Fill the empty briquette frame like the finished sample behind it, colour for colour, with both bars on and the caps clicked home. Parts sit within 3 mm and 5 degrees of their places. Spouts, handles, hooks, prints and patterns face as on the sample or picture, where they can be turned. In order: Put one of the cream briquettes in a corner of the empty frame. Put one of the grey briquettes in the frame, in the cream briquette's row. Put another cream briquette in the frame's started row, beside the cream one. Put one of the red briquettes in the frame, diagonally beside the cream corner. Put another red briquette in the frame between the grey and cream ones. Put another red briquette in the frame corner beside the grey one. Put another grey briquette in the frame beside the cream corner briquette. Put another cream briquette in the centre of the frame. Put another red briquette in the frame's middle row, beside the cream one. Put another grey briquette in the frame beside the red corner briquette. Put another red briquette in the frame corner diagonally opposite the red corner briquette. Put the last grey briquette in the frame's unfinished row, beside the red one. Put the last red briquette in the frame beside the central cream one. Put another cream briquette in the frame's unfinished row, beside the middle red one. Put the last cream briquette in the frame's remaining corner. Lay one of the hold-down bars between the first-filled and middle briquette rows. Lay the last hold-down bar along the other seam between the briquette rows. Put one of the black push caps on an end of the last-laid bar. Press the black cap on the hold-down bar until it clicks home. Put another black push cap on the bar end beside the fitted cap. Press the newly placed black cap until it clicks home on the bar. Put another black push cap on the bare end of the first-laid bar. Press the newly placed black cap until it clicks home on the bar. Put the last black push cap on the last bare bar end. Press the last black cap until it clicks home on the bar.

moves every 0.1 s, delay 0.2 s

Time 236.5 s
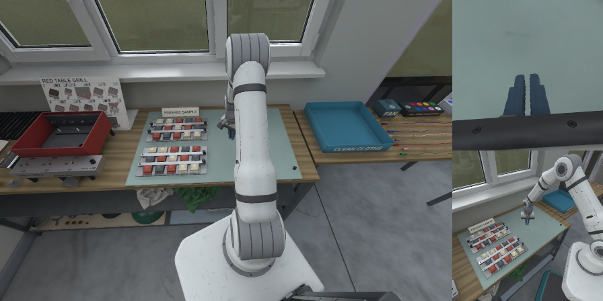C552 R508677415499600500416499555015e513548357 E473552

R548505522500495500500
R547506522500496500500
R541507519500496500500
R533505516
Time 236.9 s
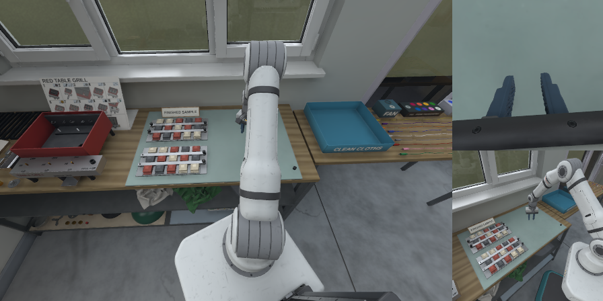C552 R525678423500600500413500550032e522552360 E473552

R523504511501498499500
R515503507
R507501503500499500500
hold
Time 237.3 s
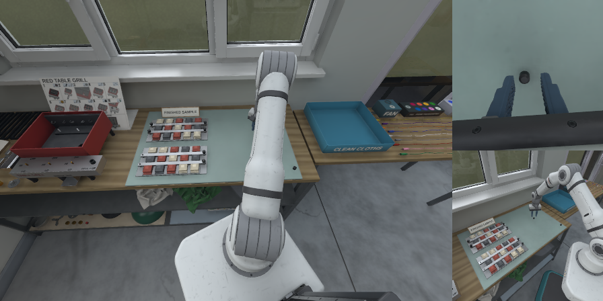C552 R540681431500600500411500546032e530559364 E473552

hold
hold
hold
hold
R500503501
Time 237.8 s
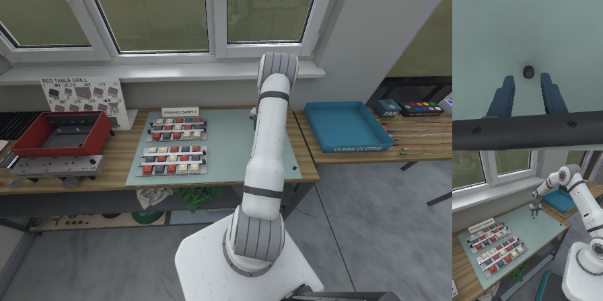C552 R541681431500600500411500545032e531560364 E473552

R499507503
R499514503
R500518501
R501518500
R501514500
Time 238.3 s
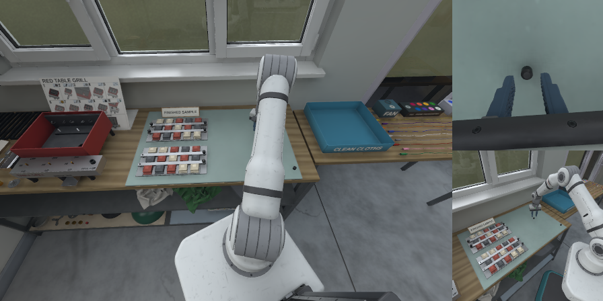C552 R541685432500600500411500545032e531563366 E473552

R500509500
R500506500
R500503500
hold
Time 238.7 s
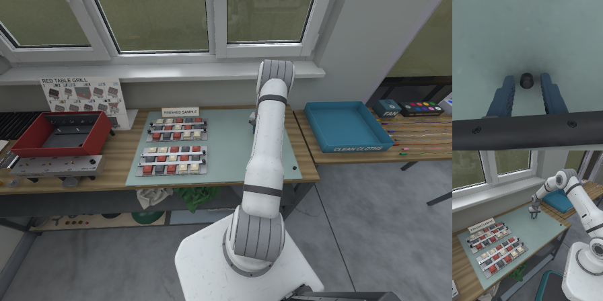C552 R541690432500600500411500545032e531567367 E473552

hold
R500499499500500500477
R500500500
R500500500
hold
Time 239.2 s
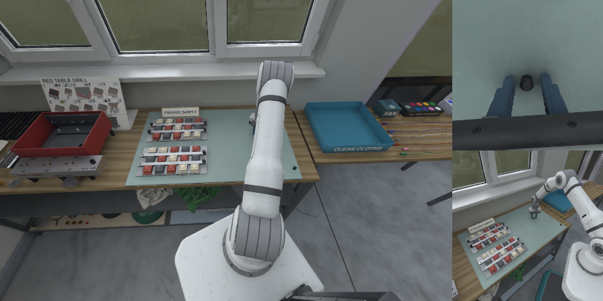C552 R541691432500600500411500545029e531567367 E473552

hold
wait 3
R500494500
R499487500
R493477498
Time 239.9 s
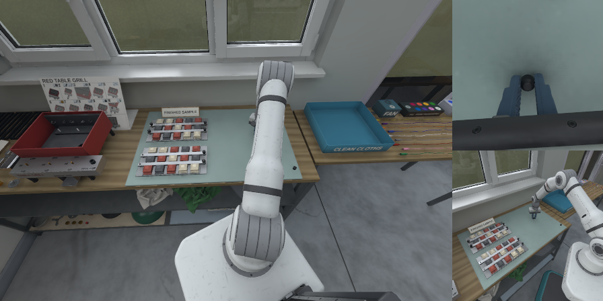C552 R541691432500600500411500545016e531567367 E473552

R483472495
R467474491500502499500
R453482488
R445490486500503500500
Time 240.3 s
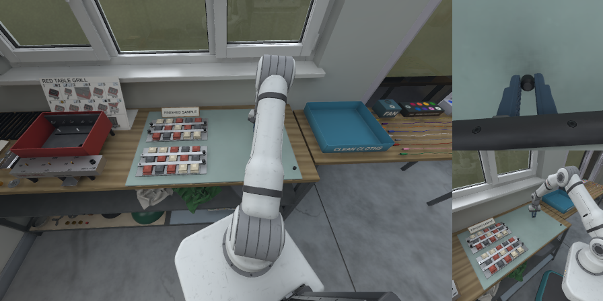C552 R537681431500600500411500546016e526558363 E473552

R443493486500503501500
R444494485500503501500
R443494485500502500500
R443495485500502500500
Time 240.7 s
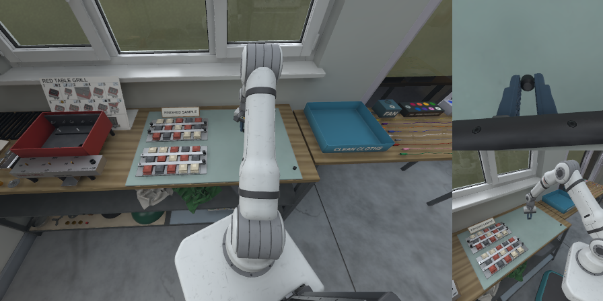C552 R514677425500600500413500549016e514551360 E473552

R444495485500503500500
R444495485500503501500
R444495485500503501500
R444495486500503501500
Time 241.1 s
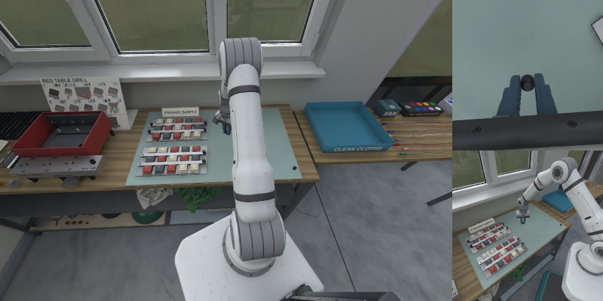C552 R494675419501600500415500552016e504549357 E473552

R444496485499503500500
R443497485499502500500
R443497485500502500500
R443498486500503501500
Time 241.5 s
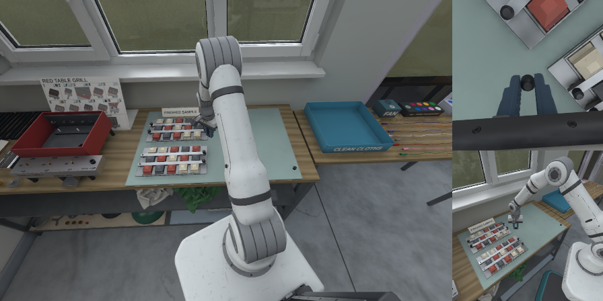C552 R468673412500600500417500556016e488547352 E473552

R444498486500503501500
R444500486500503501500
R444500485500503500500
R443501485500503500500
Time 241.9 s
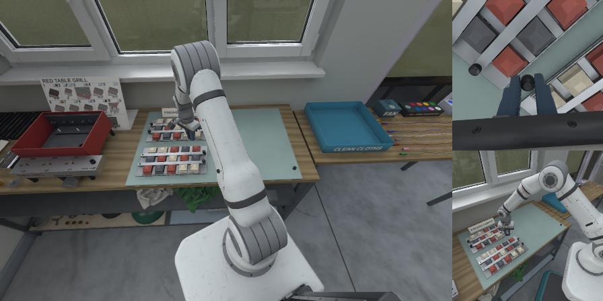C552 R444673406500600500419500559016e475549348 E473552

R443502485500502501500
R444504485500502501500
R444504485500503501500
R444504485500503500500
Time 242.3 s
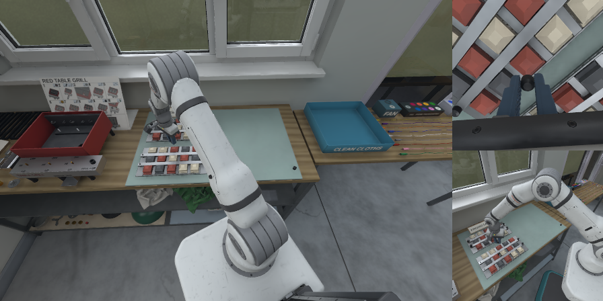C552 R421673399500600500422500562016e463555344 E473552

R444505486500503500500
R450505487
R457505489500502501500
R470503492
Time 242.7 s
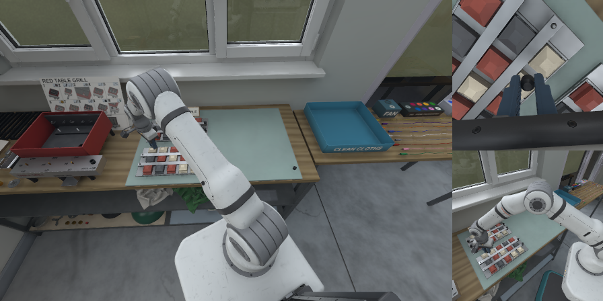C552 R401675394500600500424500565016e454561341 E473552

R482502495
R492500498
hold
hold
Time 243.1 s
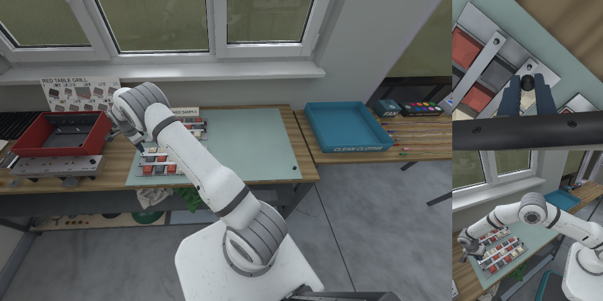C552 R387677390499600500425500567016e447569339 E473552

hold
R500504500500501500500
R499508500
R499514500
R500515500
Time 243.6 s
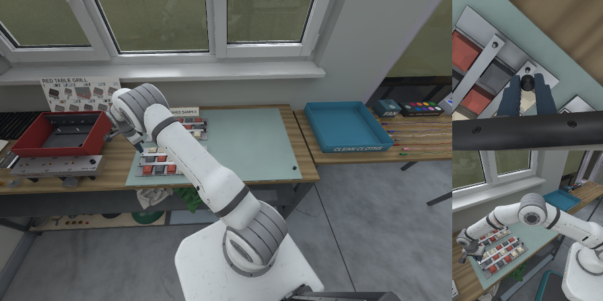C552 R387678390499600499426500567016e446570339 E473552

R501515500
R501512500
R500508500
R500507500
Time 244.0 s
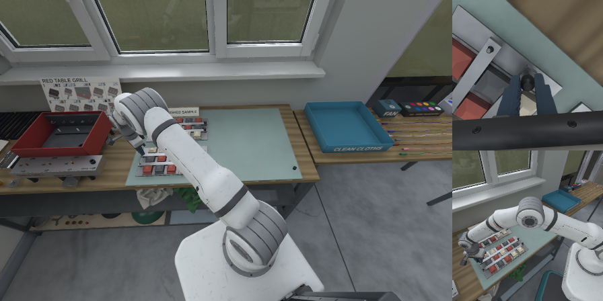C552 R387684390499600499426500567016e445573340 E473552

R500507500
hold
hold
R500499500501500500510
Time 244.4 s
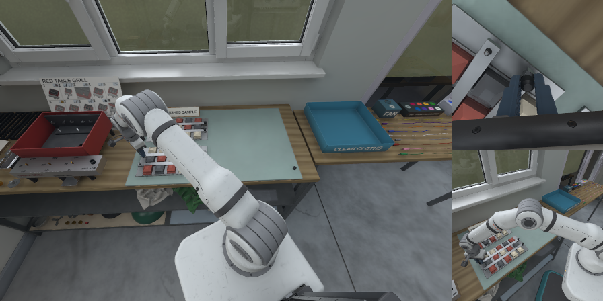C552 R387685390499600499426500567016e445574340 E473552

R500499500501500500508
R499497500
R500495500
R500492500
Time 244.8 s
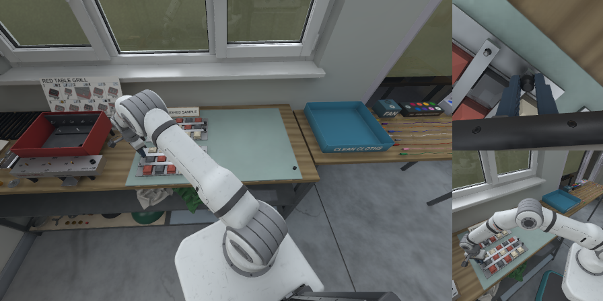C552 R387685390499600500426499567026e445574340 E473552

R500491499
R499491500
R500493500500500500476
R500495500
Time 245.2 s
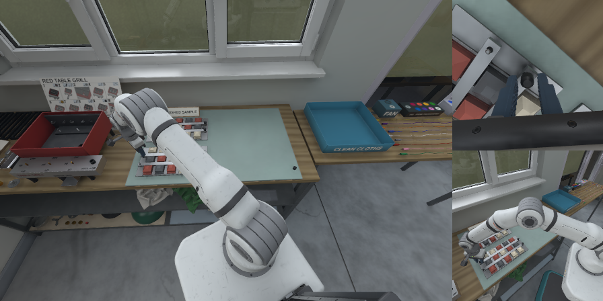C552 R386682390499600500426499567024e445572340 E473552

hold
hold
R500501500
R500503500
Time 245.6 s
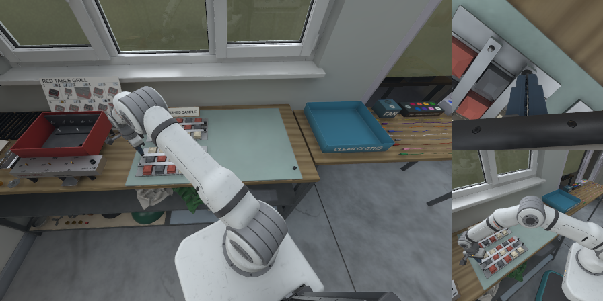C552 R386681390499600500426499567000e446571339 E473552

R500506500
R500508500
R501510500
R501513500
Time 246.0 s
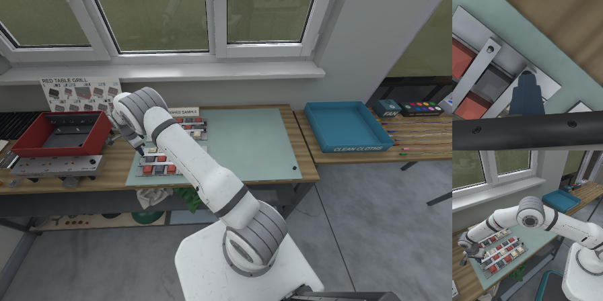C552 R386682390499600501426499567000e445572340 E473552

R501516499
R500518499
R500518500
R500518500
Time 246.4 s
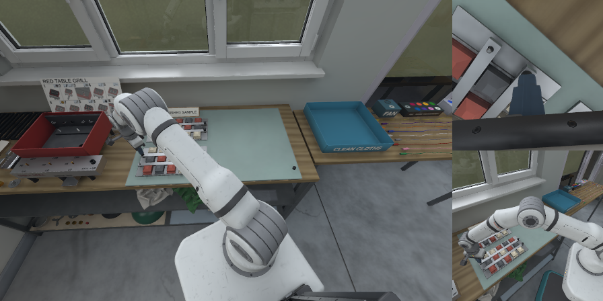C552 R386682391498600501426498567000e444572341 E473552

hold
hold
R500512500
R502506500
R510498499500503499500
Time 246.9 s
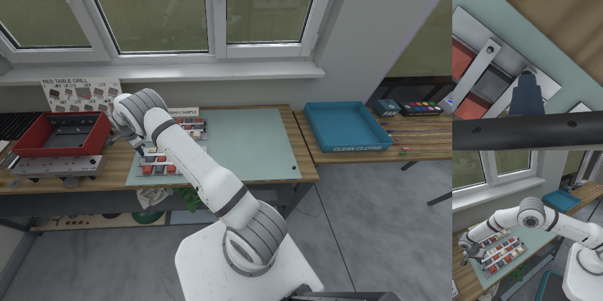C552 R386682391499600501426499567000e444572341 E473552

R522490498500507500500
R539487496500513500500
R552490495500518500500
R558496494500520500500
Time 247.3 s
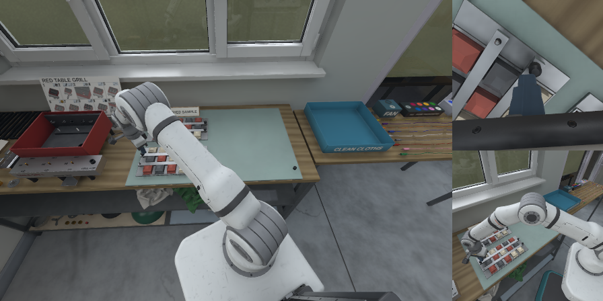C552 R392679389499600500430499572000e448568339 E473552

R558497495500520500532
R558496494499520500500
R558496494499520499500
R558497494500520499500
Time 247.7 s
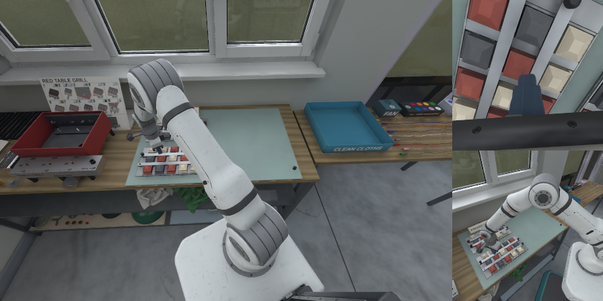C552 R418678387499600500457499590000e461551340 E473552

R558497494500520499500
R558497494500520500500
R558497495500520500500
R558497494500520499500
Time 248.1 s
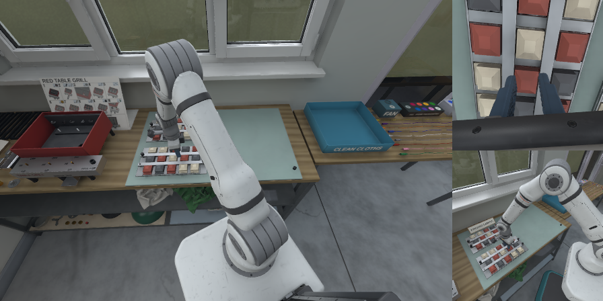C552 R439676385499600500481500598031e470545340 E473552

R557497494499520499500
R557498494499520499500
R558498495500520500500
R558499494500519500500
